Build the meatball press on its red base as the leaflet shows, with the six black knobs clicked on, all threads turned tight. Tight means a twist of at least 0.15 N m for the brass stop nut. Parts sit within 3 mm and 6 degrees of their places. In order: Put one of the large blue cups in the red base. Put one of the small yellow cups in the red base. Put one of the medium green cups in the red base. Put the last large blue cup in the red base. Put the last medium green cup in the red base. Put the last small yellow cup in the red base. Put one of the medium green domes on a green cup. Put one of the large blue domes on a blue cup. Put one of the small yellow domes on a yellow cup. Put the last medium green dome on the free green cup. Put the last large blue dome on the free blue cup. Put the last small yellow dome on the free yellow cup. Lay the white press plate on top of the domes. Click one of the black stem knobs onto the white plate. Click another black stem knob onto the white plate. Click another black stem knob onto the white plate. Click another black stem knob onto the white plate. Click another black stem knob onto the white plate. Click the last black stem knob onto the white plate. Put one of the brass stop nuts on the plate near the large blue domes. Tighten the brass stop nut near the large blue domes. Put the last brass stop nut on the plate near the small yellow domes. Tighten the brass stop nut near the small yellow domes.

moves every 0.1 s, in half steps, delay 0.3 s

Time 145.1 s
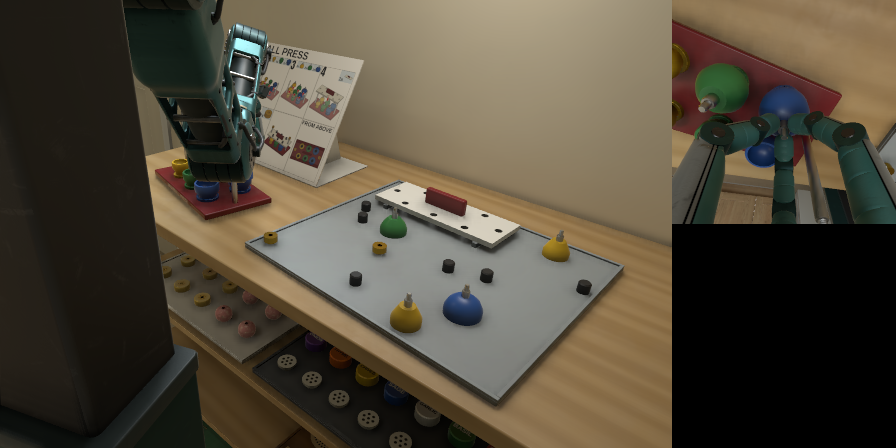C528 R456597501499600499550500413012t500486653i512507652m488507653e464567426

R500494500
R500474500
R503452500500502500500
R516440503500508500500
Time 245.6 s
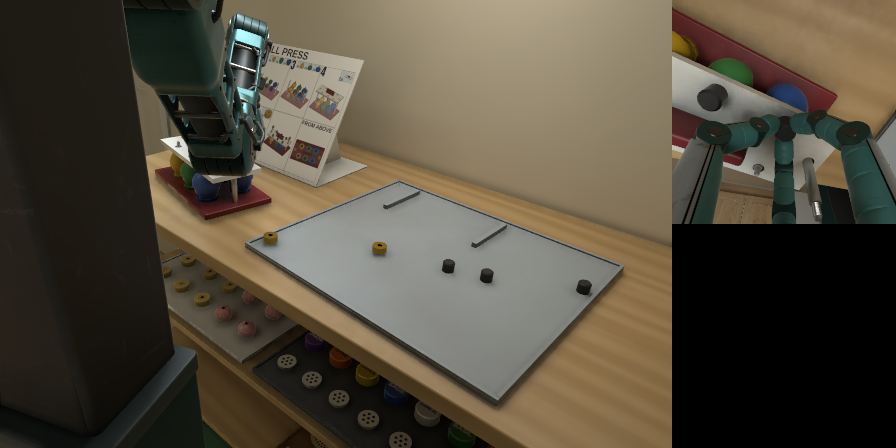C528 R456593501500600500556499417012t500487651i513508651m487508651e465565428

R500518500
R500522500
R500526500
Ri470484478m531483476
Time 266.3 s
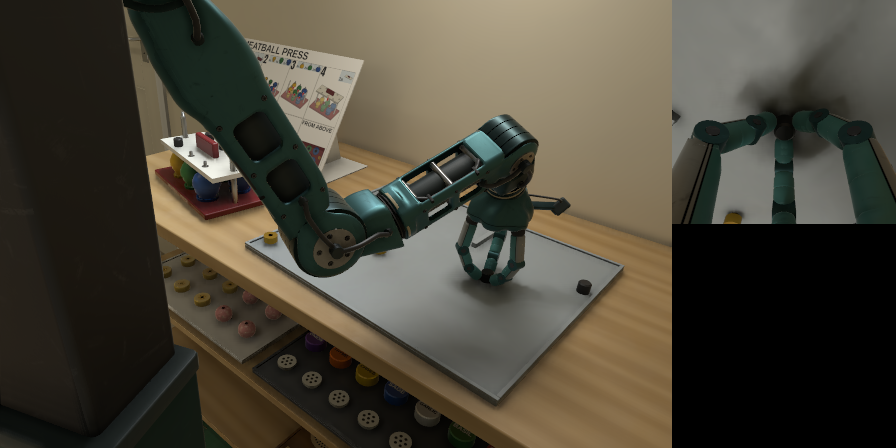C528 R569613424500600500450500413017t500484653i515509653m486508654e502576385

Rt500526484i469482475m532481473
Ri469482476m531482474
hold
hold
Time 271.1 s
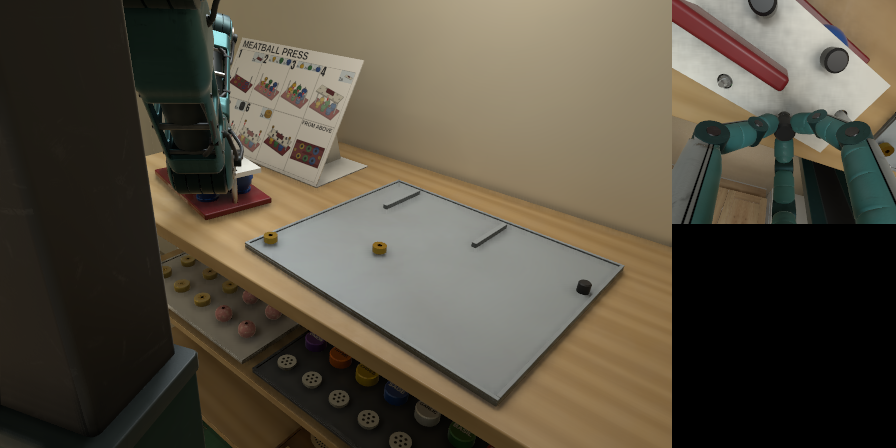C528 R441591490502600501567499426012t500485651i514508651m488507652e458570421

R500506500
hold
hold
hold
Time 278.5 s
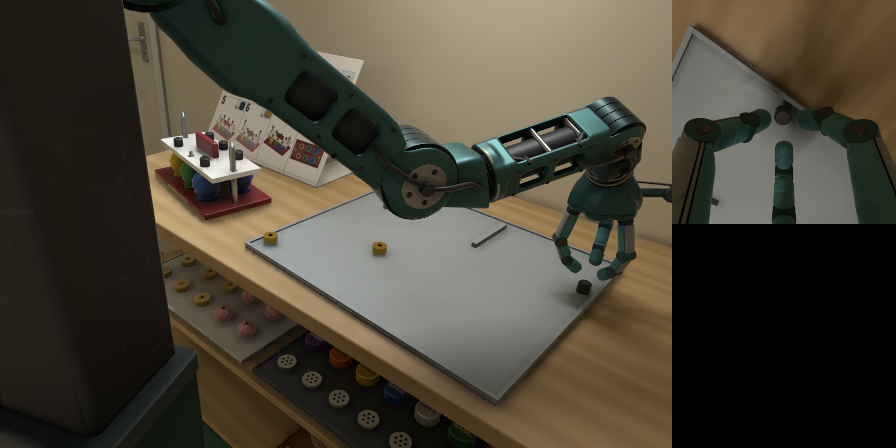C528 R606605417510599498438505421028t500477653i519511653m480511652e526557387

R497542503
R499534502
R500520500
R500508500
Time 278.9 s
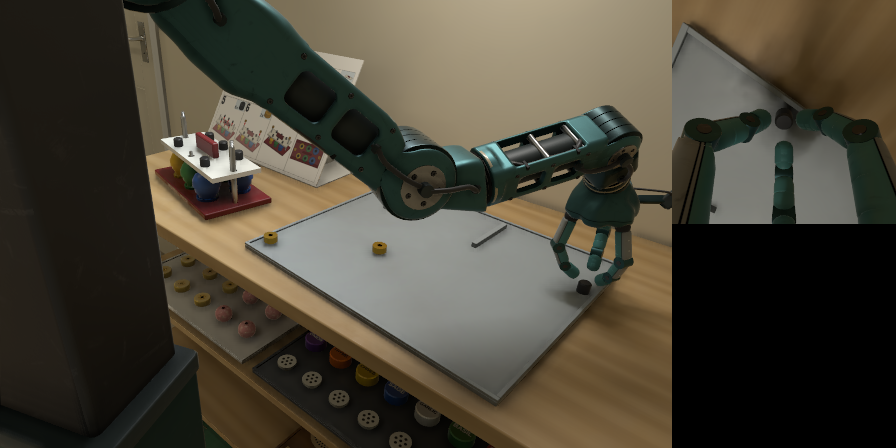C528 R606610417510599498438505421028t500477653i519511653m480511652e526558387

R500500500
Rt500503500i497498500m502499500
Rt500505500i495497500m504498500
Rt500505500
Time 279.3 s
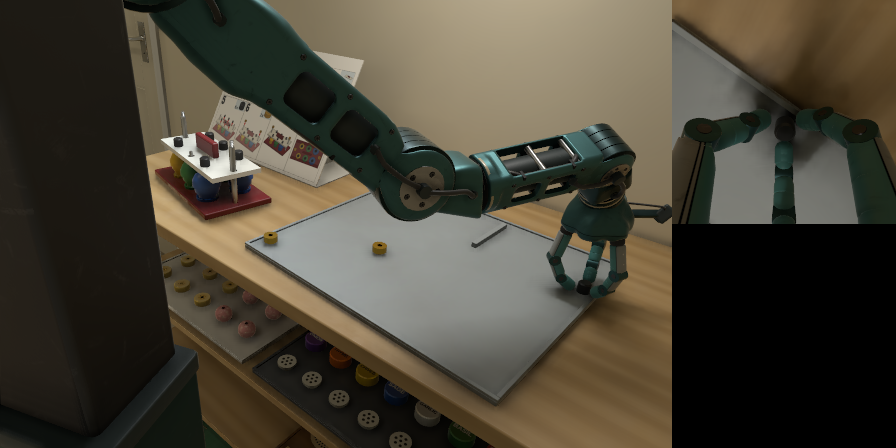C528 R606613417510599498438505421028t500477653i519511653m480511652e526558387

Rt500505500i495497500m504498500
Rt500505500i495497500m504498500
Rt500501500i499500500m502499500
Rt500510495i487493492m513493493
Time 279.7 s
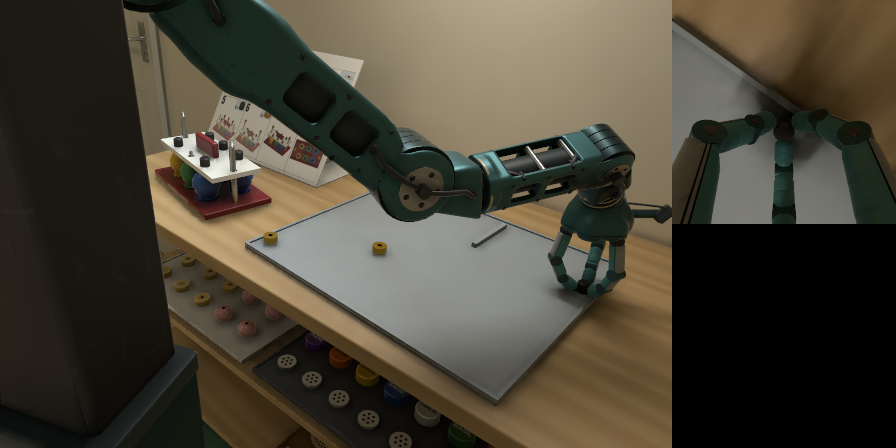C528 R606613417510599498438505421018t500483653i514508653m484509652e526558387

Rt500520488i475486482m524486483
Rt500527483i468481473m532482474
Rm531482475
Rt500525484i469482475m531482476
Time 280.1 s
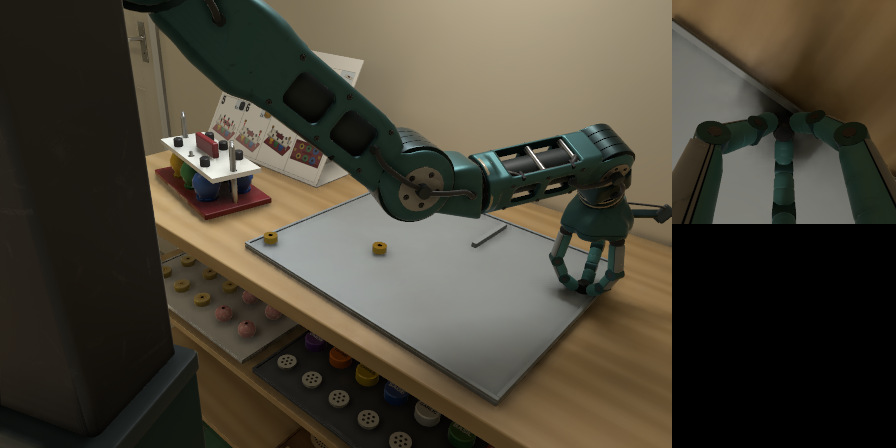C528 R606613417510599498438505421014t500485652i512507652m486508652e526558387

hold
hold
R500478500
R497456500
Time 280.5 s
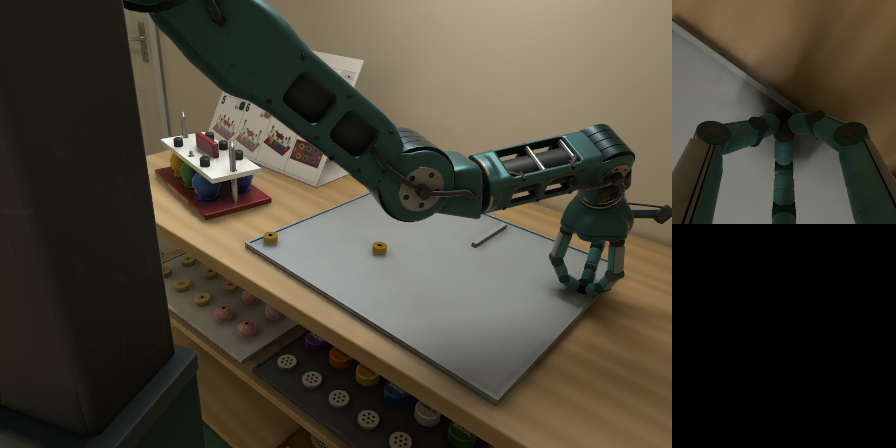C528 R606613417510599498438505421013t500486651i512507652m486508651e526558387

R485450503500496500500
R465456507500492500500
R434470512500484500500
R408484516502476501500
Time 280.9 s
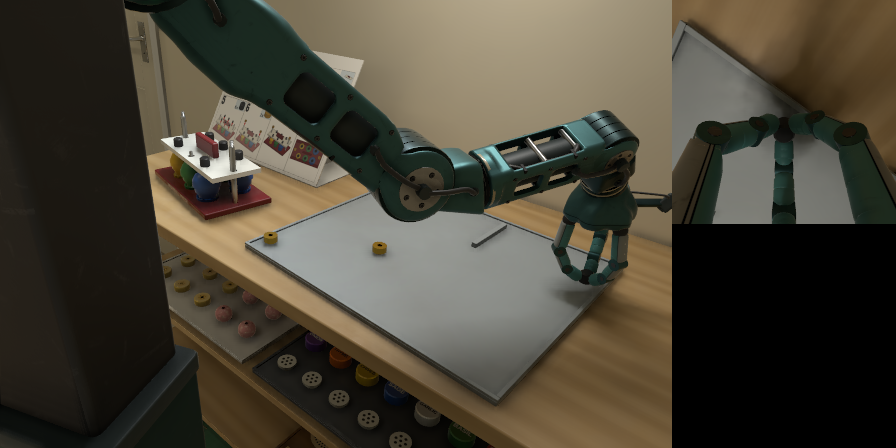C528 R605606418511599499439505421012t500486651i512507652m486508651e525559387

R393496517500472503500
R392500518499472502500
R391502520499472502500
R391502520500472503500
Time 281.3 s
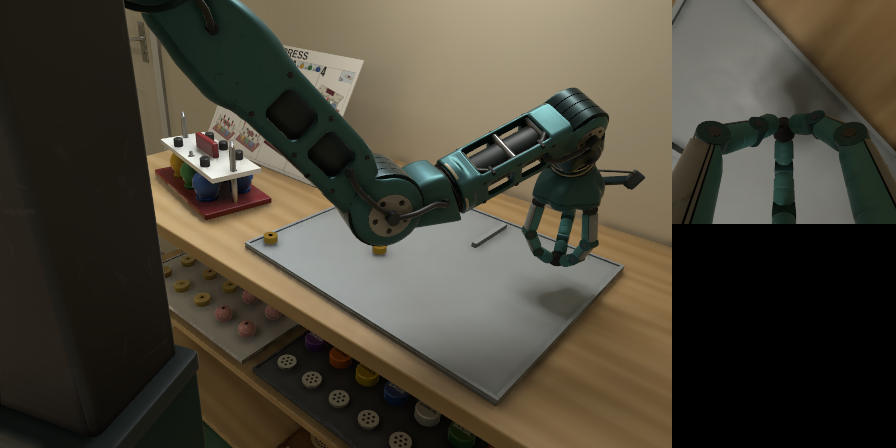C528 R588602420511599501452506413012t500486651i512507652m486508651e514569386

R391500520500472503500
R391498520499470504500
R391498520499470504500
R389500518500472503500
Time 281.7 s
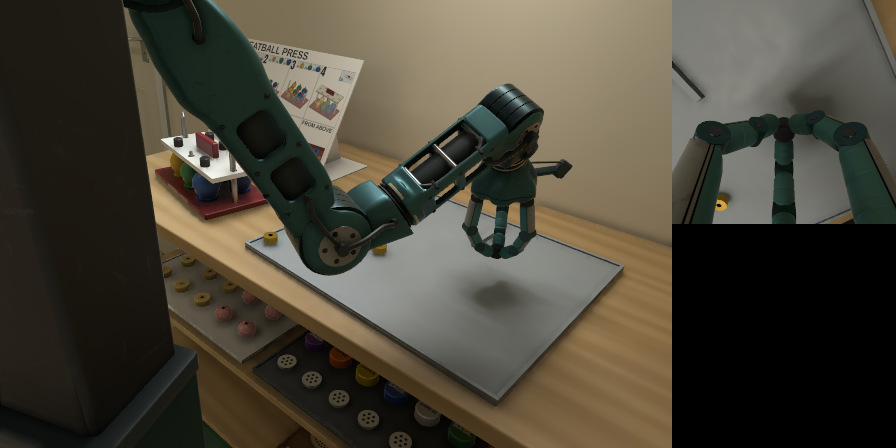C528 R565602424511599503470506405012t500486651i512507652m486508651e500577385

R389502518499472502500
R391502520499470502500
R391502520500470503500
R391502517500470503500
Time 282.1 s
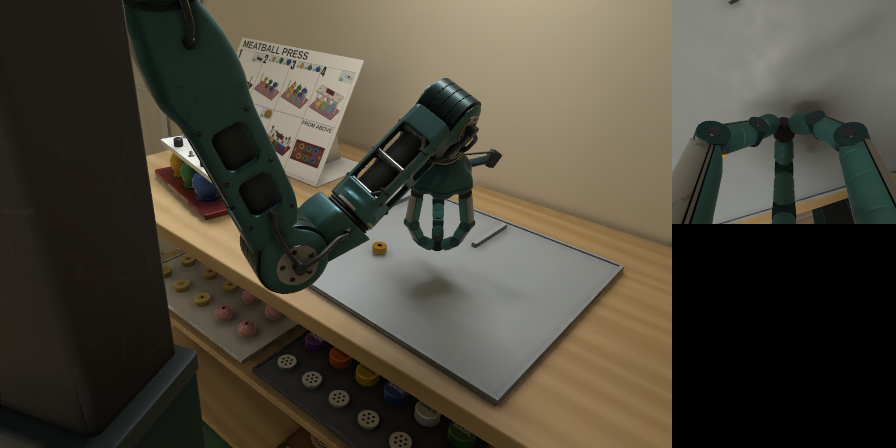C528 R542601428510599504490505401012t500486651i512507652m486508651e487583383

R391502517499472504500
R392502518499470504500
R392502518500470503500
R392502515500470503500
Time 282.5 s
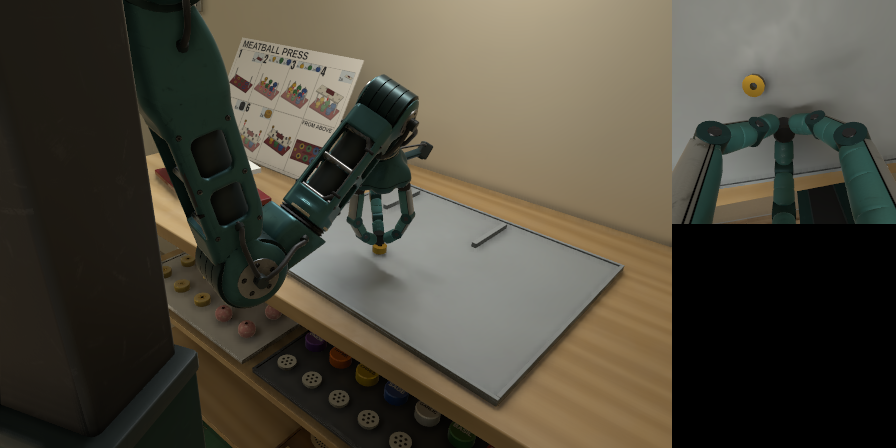C528 R519602432508600505512504401012t500486651i512507652m486508651e475585380

R393502514497470503500
R398502515497472503500
R419502512500478503500
R443500509500484503500
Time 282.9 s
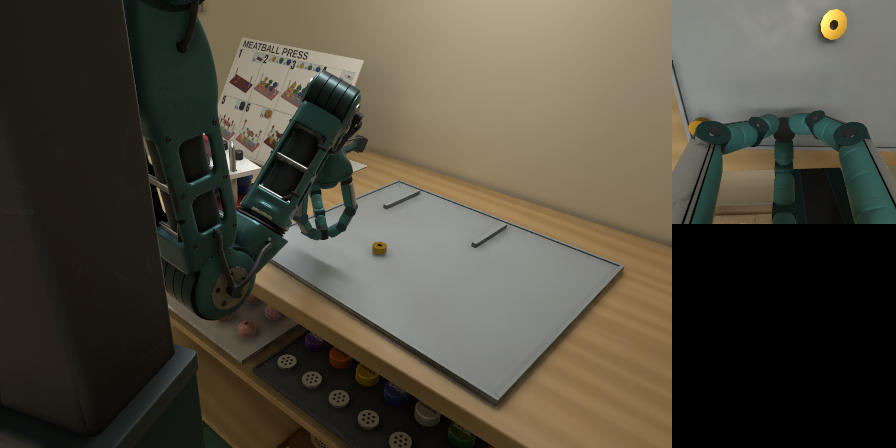C528 R496602435506600506533503406012t500486651i512507652m486508651e467587375

R472500505500492503500
hold
R500502500
R500500500
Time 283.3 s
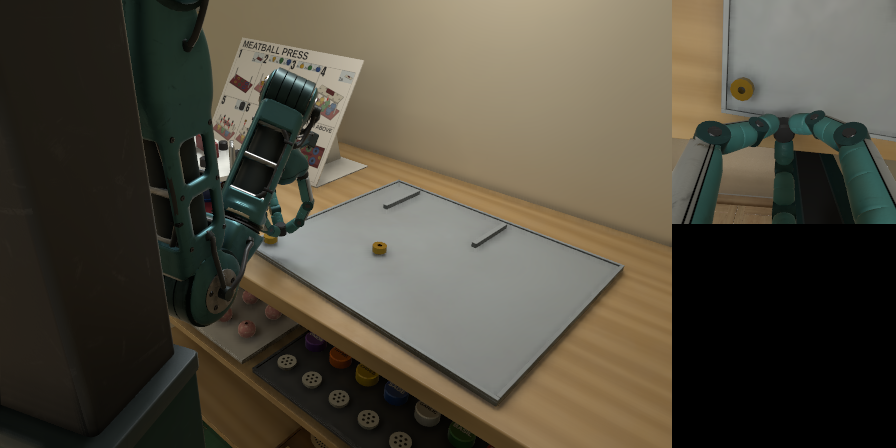C528 R483602437504600506545503411012t500486651i512507652m486508651e465587373

hold
R500492500e502492501
R500478500e502480501
R502464501e502466501
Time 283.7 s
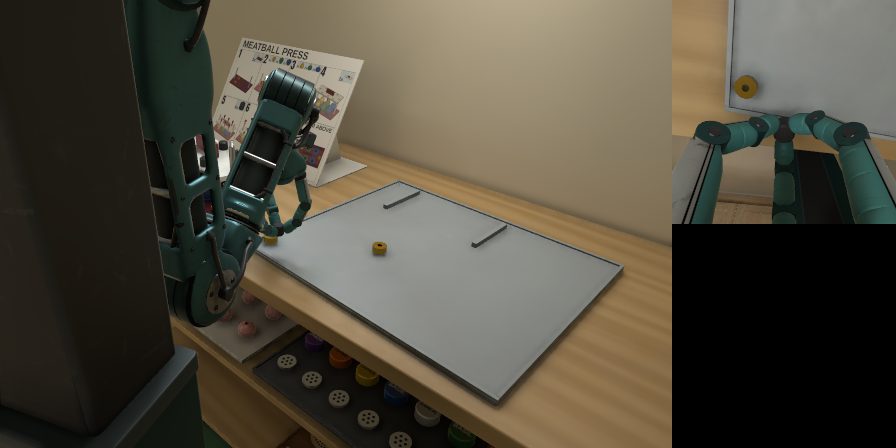C528 R483602437504600506545504411012t500486651i512507652m486508651e465587373

R500454500e502458504
R500446500e503456508
R500450500e503456505
R500454500e502456501
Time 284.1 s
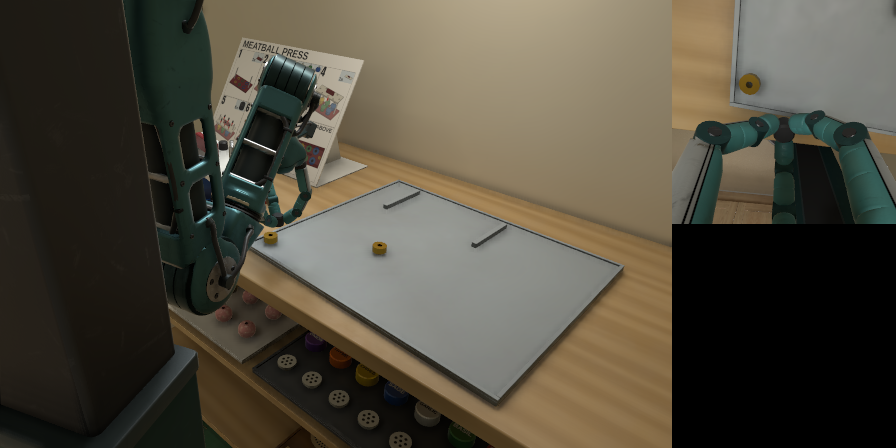C528 R483595437504600506544504410012t500486651i512507652m486508651e465581373

R500458500e498456499
R500458500e500456500
R500460500e498458499
R500458500e500458500
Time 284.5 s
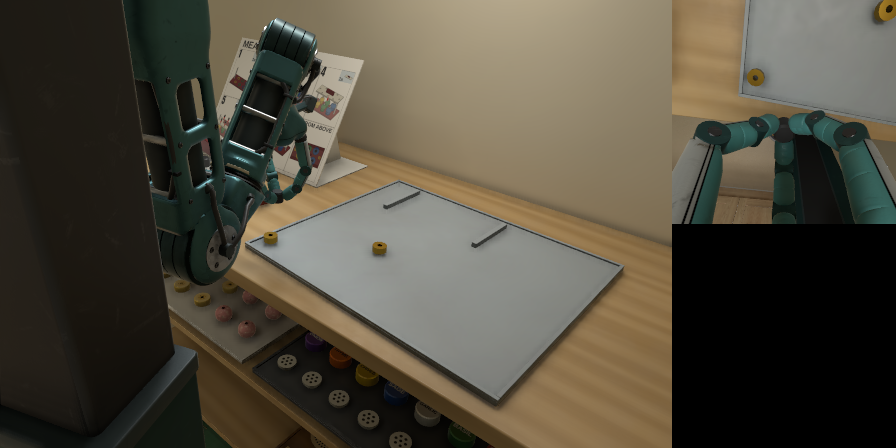C528 R483585437504600506545504411012t500486651i512507652m486508651e465571374

R500460500e498458499
R500462500e498458496
R500470500e495458490
R500482500e497472492
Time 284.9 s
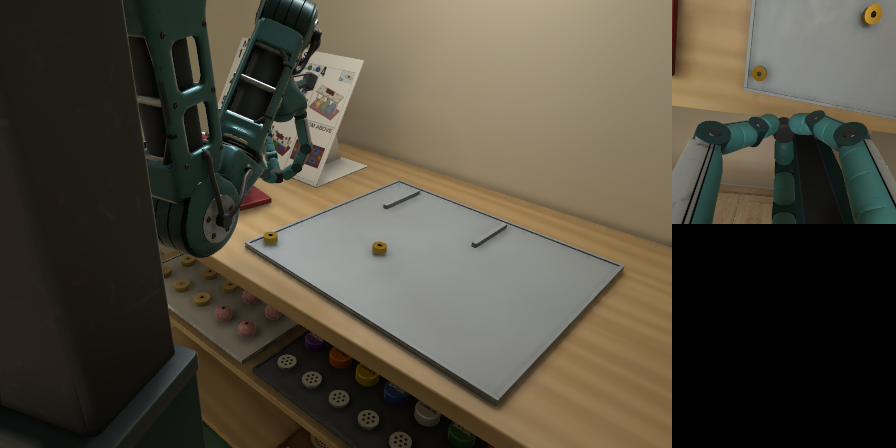C528 R483576437504600506545504411012t500486651i512507652m486508651e465562374

hold
hold
hold
hold
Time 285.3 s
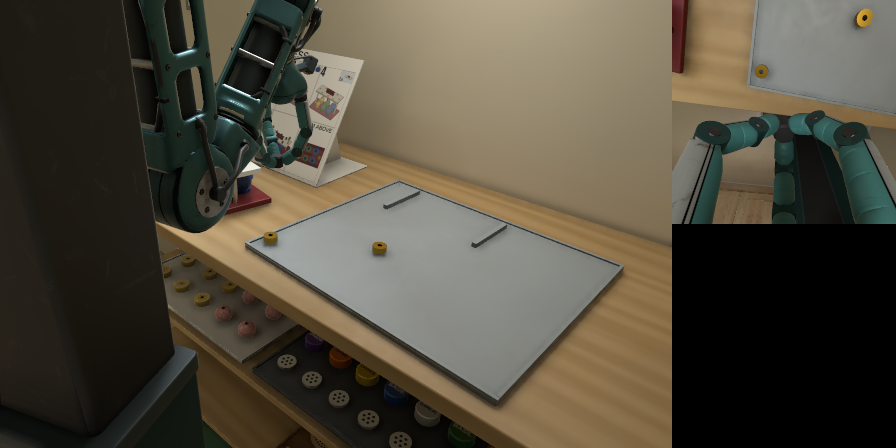C528 R483572437504600506544504411012t500486651i512507652m486508651e465556373

hold
B500500498
B500500493
B499500486
Rt500524485i468483475m531483476 B499500479
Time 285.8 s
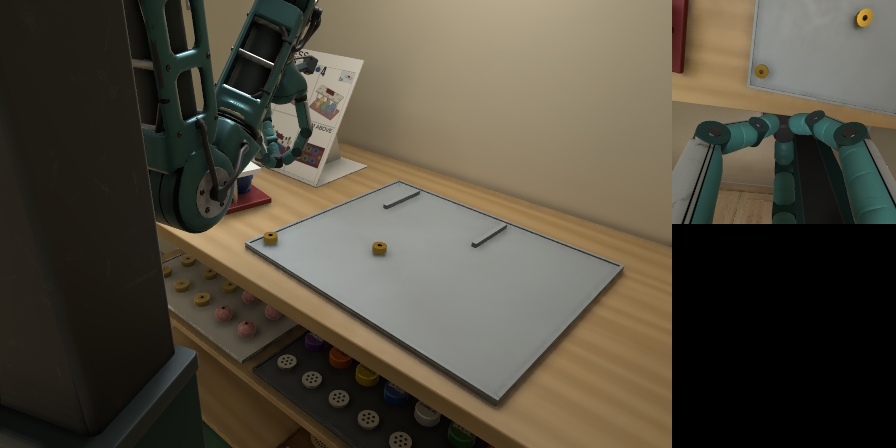C528 R483572437504600506544504411012t500486651i512507652m486508651e465557373

Ri468483475m531483476 B499500472
R501500498i468483475m531483476 B498500465
Ri468483475m531483476 B498500459
Ri468483475m531483476 B498500454
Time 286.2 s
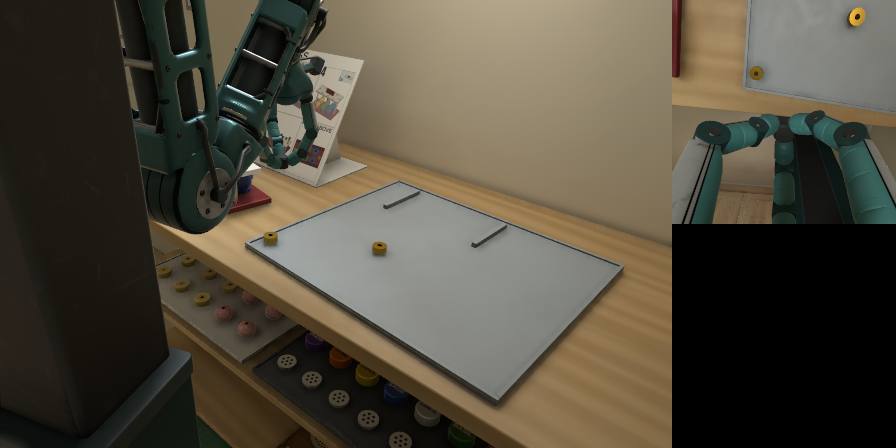C528 R487572435504600506540504409012t500486651i512507652m486508651e466557372

Ri468483475m531483476 B497500447
Ri468483475m531483476 B497500441
Ri468483475m531483476 B497500437
Ri468483475m531483476 B497500433
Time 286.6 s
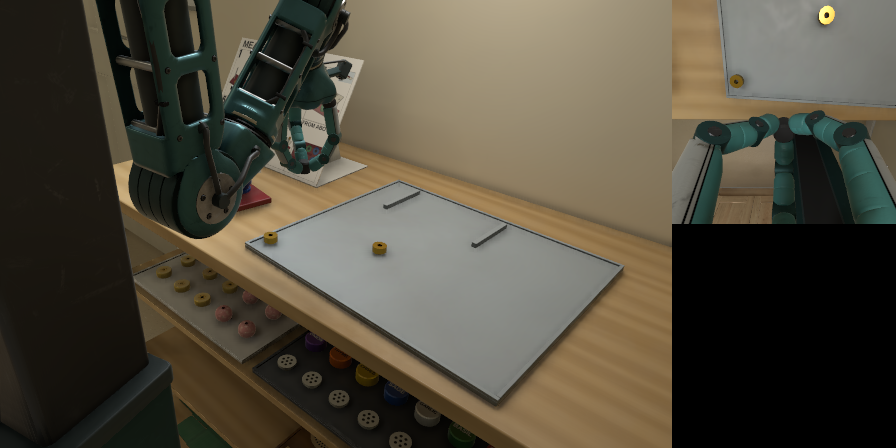C528 R497572430505600505529504404012t500486651i512507652m486508651e468557370

Ri468483475m532483476 B497500428
Ri468483475m532483476 B497500424
R501498498i468483475m532483476 B496500420
Ri468483475m532483476 B496501417
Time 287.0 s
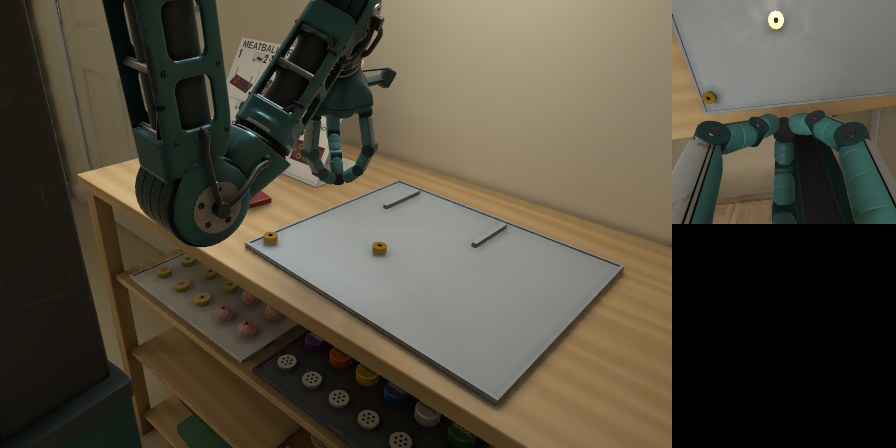C528 R510572420505600504510504401012t500486651i512507652m486508651e471557366

Ri468483475m532484476 B496501416
Ri468483475m532484476 B496501415
Ri468483475m532484476 B496501414
Ri468483475m532484476 B496501414
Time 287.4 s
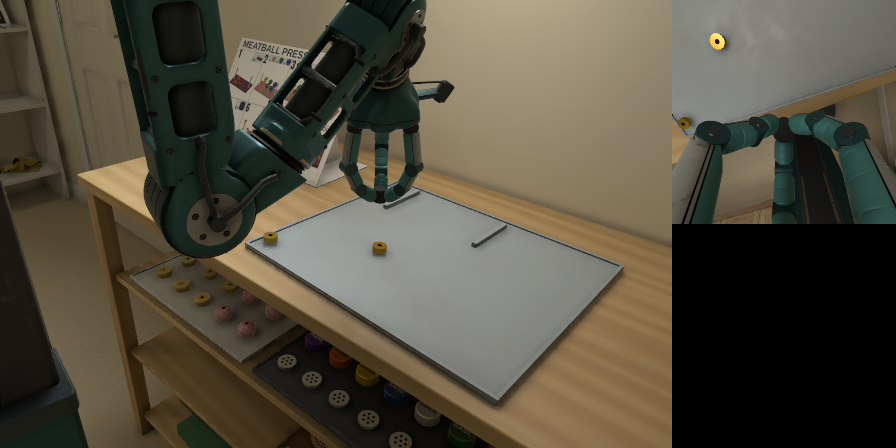C528 R524572403506600503486504401012t500486651i512507652m486508651e473557360

Ri468483475m532484476 B496501414
Ri468484475m532484476 B496501414
Ri468484475m532484476 B497501416
Ri468484475m532484476 B497501417
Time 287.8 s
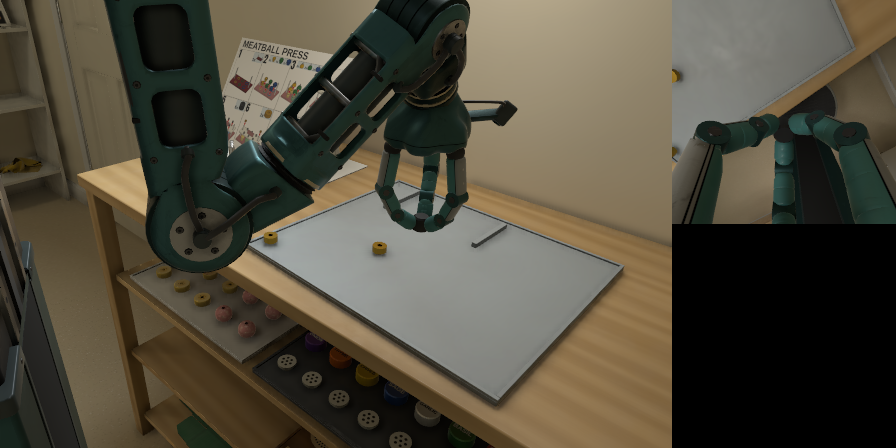C528 R534572383507600501462504408012t500486651i512507652m486508651e474557354

Ri468484475m532484475 B497501419
Ri468484475m532484475 B496501422
Ri468484475m532484476 B497501426
Ri468484475m532484476 B497501431
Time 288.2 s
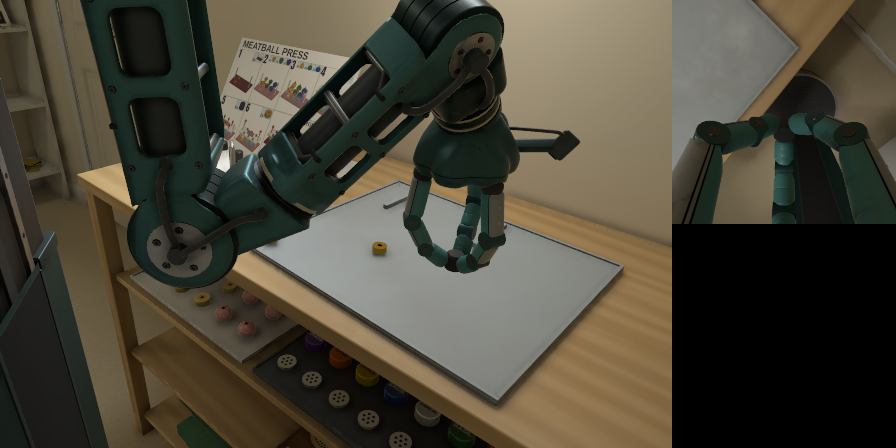C528 R538572361507600500440504420012t500486651i512507652m486508651e473557348

Ri468484475m532484476 B497501435
Ri468484475m532484475 B497501439
Ri468484475m532484475 B498501444
Ri468484475m532484475 B499501450
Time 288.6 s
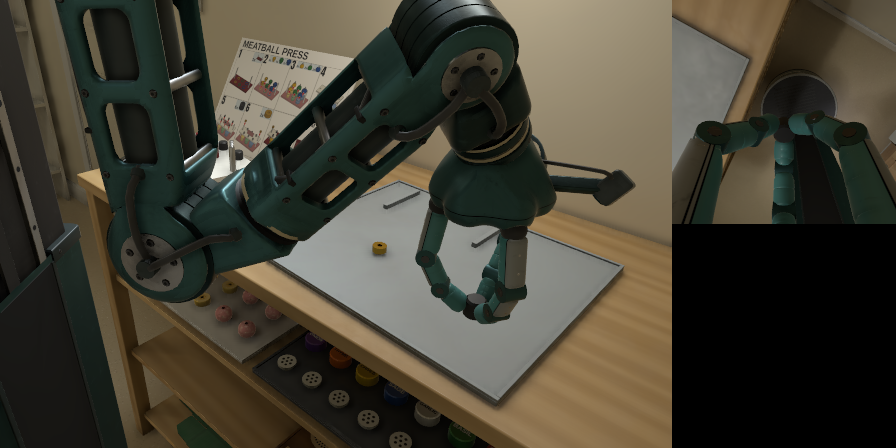C528 R538572342507600498424504435012t500486651i512507652m486508651e471557344

R502500501i468484475m532484476 B499501456
Ri468484475m532484476 B499501463
Ri468484475m532484475 B499501469
R499500502i468484475m532484475 B499501476
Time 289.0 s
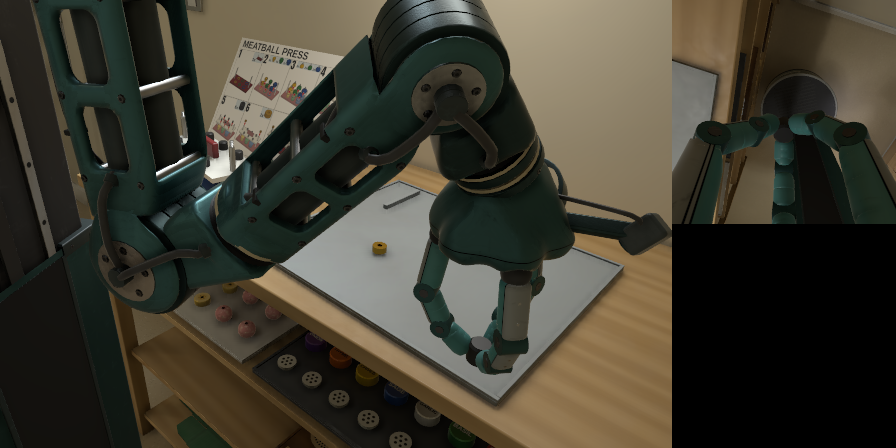C528 R535572328506600497415504447012t500486651i512507652m486508651e469557340

Ri468484475m532484475 B499501483
R500500503i468484475m532484475 B500501491
Ri468484475m532484475 B498501496
Ri468484475m532484475 B489501492
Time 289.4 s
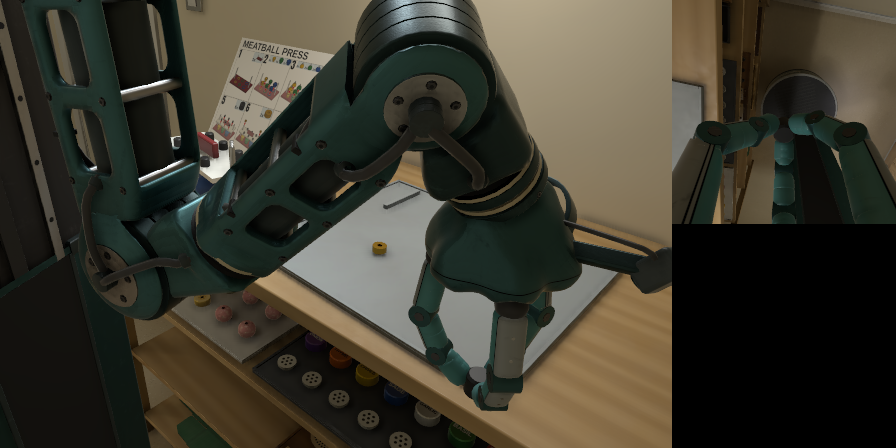C528 R532572321506600497411504455012t500486651i512507652m486508651e468557339

Ri468484475m532484475 B475501486
Ri468484475m532484475 B461502483
Ri468484475m532484475 B450501481
Ri468484475m532484475 B442501476
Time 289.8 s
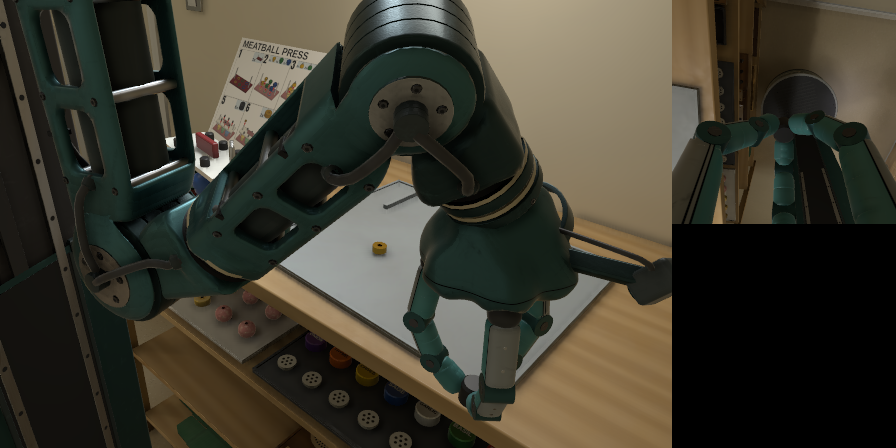C528 R530572319505600496409503459012t500486651i512507652m486508651e463557340

R493498502i468484475m532484475 B439501472
Ri468484475m532484475 B439501470
Ri468484475m532484475 B444500473
Ri468484475m532484475 B453500478
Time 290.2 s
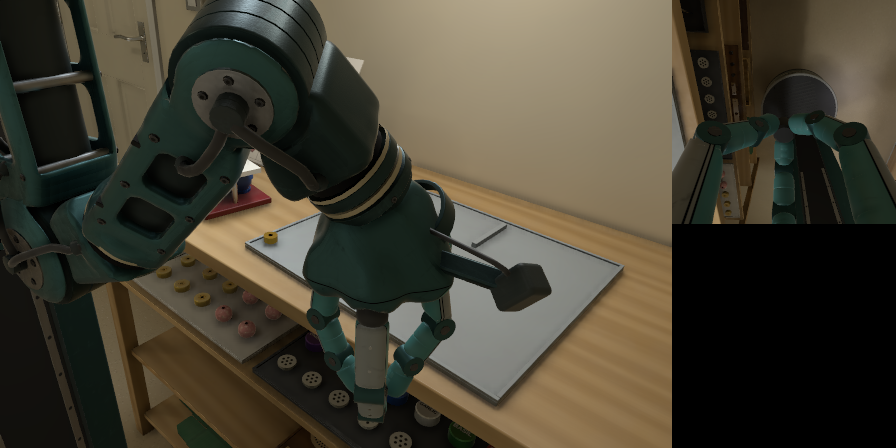C528 R505572320505600496406504467012t500486651i512507652m486508651e441557348

Ri468484475m532484475 B465499482
R506500500i468484475m532484475 B479499491
Ri468484475m532484475
Ri468484475m532484475
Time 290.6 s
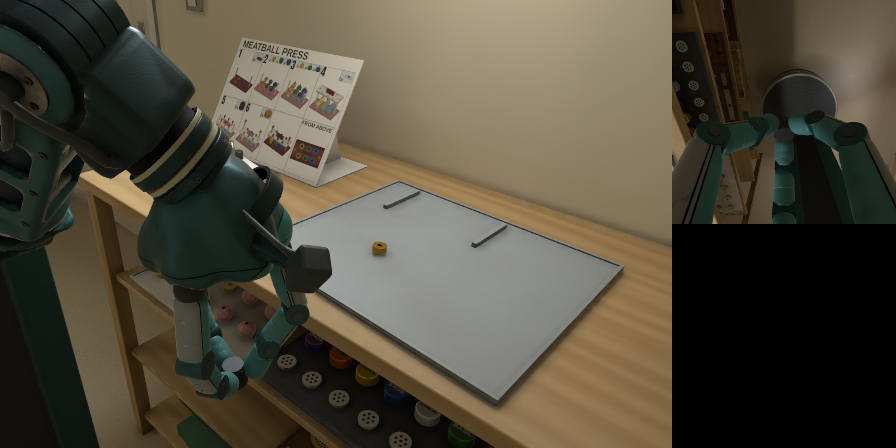C528 R482572324505600495403504476012t500486651i512507652m486508651e422557356

Ri468484475m532484475
Ri468484475m532484475
Ri468484475m532484475
Ri468484475m532484475
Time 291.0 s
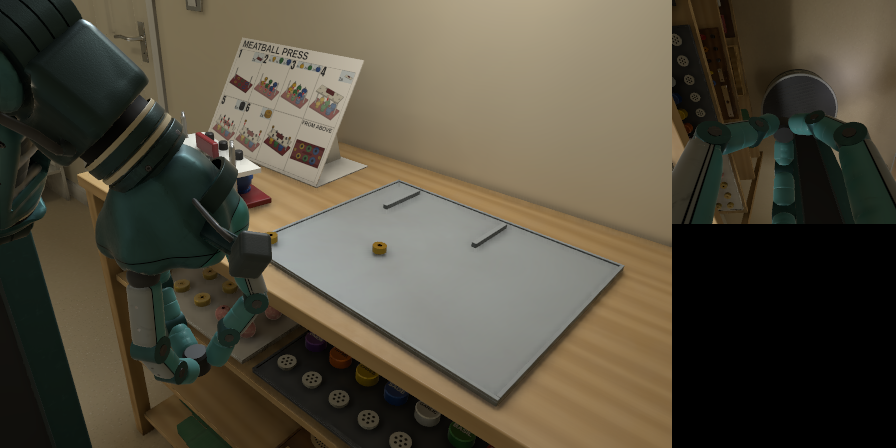C528 R480572326505600495403504476012t500486651i512507652m486508651e421557357

Ri468484475m532484475
Ri468484475m532484475
Ri468484475m532484475
Ri468484475m532484475
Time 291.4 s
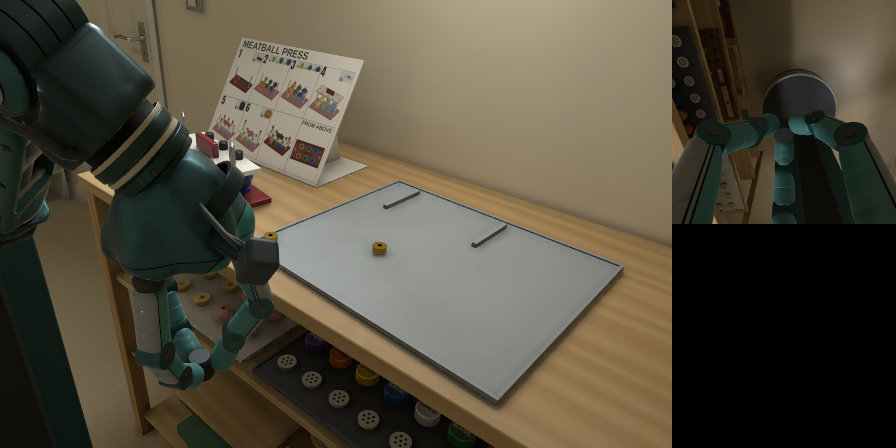C528 R479572325505600495403504476012t500486651i512507652m486508651e421557357

Ri468484475m532484475 B500500500
Ri468484475m532484475 B494500506
Ri468484475m532484475 B483500518
Ri468484475m532484475 B468499533
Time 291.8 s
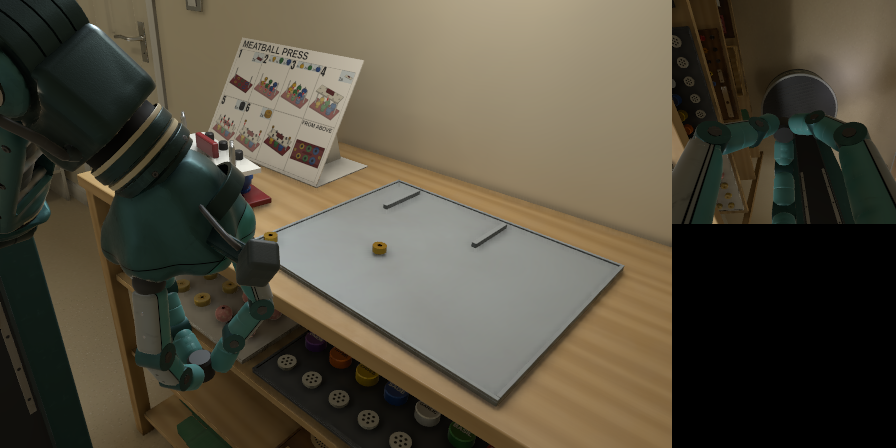C528 R480572325505600495403504476012t500486651i512507652m486508651e421557357

Ri468484475m532484475 B456498546
R491496508i468484475m532484475 B446497556
R492496506i468484475m532484475 B440497562
Ri468484475m532484475 B436496564
